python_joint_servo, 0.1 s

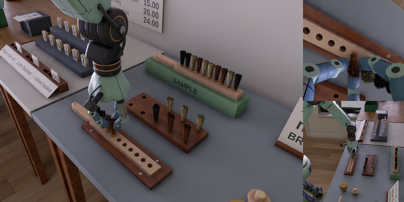R joints 10 22 114 3 37 -76, 421 -76 68, 0 0 -100, 43 90 0, 15, tips 0 -15 146, 14 8 146, -13 8 146. Torso joints 271. Base. Camera -12 -342 507, 75 28 -60, 36 -93 1
arm.servo_j([0.173, 0.376, 1.982, 0.044, 0.650, -1.335])
arm.gripper.move(0.015)
arm.move_thumb(0.000, -0.015, 0.146)
arm.move_index(0.014, 0.008, 0.146)
arm.move_middle(-0.013, 0.008, 0.146)
torso.move(0.271)
base.move(0.000, 0.000, 0.000)

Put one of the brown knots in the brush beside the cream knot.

arm.gripper.move(0.021)
arm.move_thumb(0.000, -0.018, 0.146)
arm.move_index(0.016, 0.010, 0.146)
arm.move_middle(-0.016, 0.009, 0.146)
